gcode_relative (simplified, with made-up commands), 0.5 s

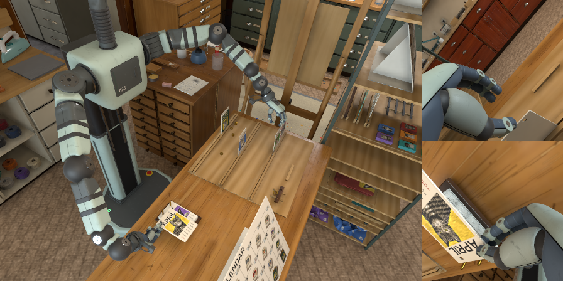R 507 -285 76, -5 100 -6, 0 -6 -100, 0, tips 13 34 104, 19 44 105, 7 43 105, -8 29 54. L 663 383 212, 17 -6 -98, -99 1 -17, 33, tips 13 -17 105, 20 -62 105, 5 -61 105, -8 -34 55. Base. Camera 915 -620 1048, -37 61 -71, 83 55 4

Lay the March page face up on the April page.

T1 G91 G1 X-0.5 Y-0.5 Z-5.4 A-0.3 B-0.1 C0.1 S0.0
T2 G91 G1 X11.7 Y29.9 Z-40.9 A2.5 B3.1 C5.6 S33.0
